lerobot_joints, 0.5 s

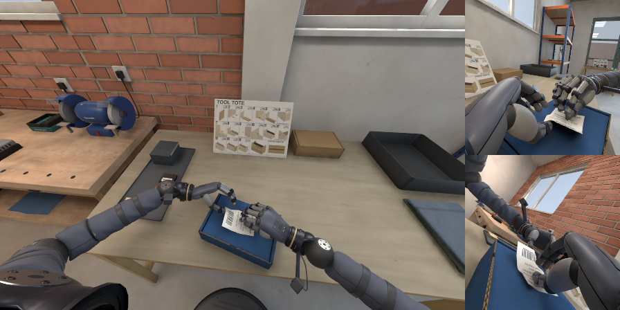R joints 14 46 -57 119 -34 11 70, 364 19 96, 28 75 -61, 21 57 79, 11, tips 16 34 124, 21 60 125, 4 60 125, -13 60 121, -27 63 109. L joints 13 51 -37 108 -51 42 138, 396 84 112, -28 -79 -55, -67 56 -48, 23, tips 12 -27 124, 21 -65 125, 4 -65 125, -13 -66 122, -27 -68 109. Torso joints 719. Base. Head 11 43. Camera 129 17 616, 72 14 -68, 20 -98 0
{"right_j1.pos": 14.1, "right_j2.pos": 46.2, "right_j3.pos": -57.5, "right_j4.pos": 119.4, "right_j5.pos": -34.4, "right_j6.pos": 10.6, "right_j7.pos": 69.5, "right_grip.pos": 12, "right_thumb_x.pos": 16.0, "right_thumb_y.pos": 34.1, "right_thumb_z.pos": 124.2, "right_index_x.pos": 21.1, "right_index_y.pos": 60.0, "right_index_z.pos": 125.4, "right_middle_x.pos": 4.1, "right_middle_y.pos": 60.5, "right_middle_z.pos": 125.1, "right_ring_x.pos": -12.9, "right_ring_y.pos": 60.4, "right_ring_z.pos": 121.5, "right_little_x.pos": -27.2, "right_little_y.pos": 63.1, "right_little_z.pos": 108.9, "left_j1.pos": 13.1, "left_j2.pos": 50.8, "left_j3.pos": -36.7, "left_j4.pos": 108.1, "left_j5.pos": -50.8, "left_j6.pos": 42.3, "left_j7.pos": 138.3, "left_grip.pos": 24, "left_thumb_x.pos": 12.1, "left_thumb_y.pos": -27.1, "left_thumb_z.pos": 124.2, "left_index_x.pos": 20.8, "left_index_y.pos": -65.5, "left_index_z.pos": 125.0, "left_middle_x.pos": 4.4, "left_middle_y.pos": -65.4, "left_middle_z.pos": 125.4, "left_ring_x.pos": -13.0, "left_ring_y.pos": -65.6, "left_ring_z.pos": 121.7, "left_little_x.pos": -27.4, "left_little_y.pos": -67.6, "left_little_z.pos": 108.8, "t1.pos": 719.3, "forward.pos": 0.0, "left.pos": 0.0, "turn_left.pos": 0.0, "pan.pos": 11.5, "tilt.pos": 43.1}

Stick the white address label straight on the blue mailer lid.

{"right_j1.pos": 13.5, "right_j2.pos": 45.8, "right_j3.pos": -57.1, "right_j4.pos": 118.1, "right_j5.pos": -34.5, "right_j6.pos": 11.4, "right_j7.pos": 69.0, "right_grip.pos": 42, "right_thumb_x.pos": 11.8, "right_thumb_y.pos": 5.1, "right_thumb_z.pos": 125.2, "right_index_x.pos": 21.1, "right_index_y.pos": 59.9, "right_index_z.pos": 124.9, "right_middle_x.pos": 4.1, "right_middle_y.pos": 60.6, "right_middle_z.pos": 124.9, "right_ring_x.pos": -12.9, "right_ring_y.pos": 61.1, "right_ring_z.pos": 121.5, "right_little_x.pos": -27.3, "right_little_y.pos": 63.0, "right_little_z.pos": 108.9, "left_j1.pos": 15.0, "left_j2.pos": 49.9, "left_j3.pos": -37.5, "left_j4.pos": 106.6, "left_j5.pos": -51.3, "left_j6.pos": 42.8, "left_j7.pos": 139.1, "left_grip.pos": 23, "left_thumb_x.pos": 14.8, "left_thumb_y.pos": -28.1, "left_thumb_z.pos": 124.3, "left_index_x.pos": 20.9, "left_index_y.pos": -65.5, "left_index_z.pos": 125.0, "left_middle_x.pos": 4.4, "left_middle_y.pos": -65.4, "left_middle_z.pos": 125.4, "left_ring_x.pos": -12.9, "left_ring_y.pos": -66.5, "left_ring_z.pos": 121.6, "left_little_x.pos": -27.5, "left_little_y.pos": -67.7, "left_little_z.pos": 108.8, "t1.pos": 718.7, "forward.pos": 0.0, "left.pos": 0.0, "turn_left.pos": 0.0, "pan.pos": 11.4, "tilt.pos": 43.0}
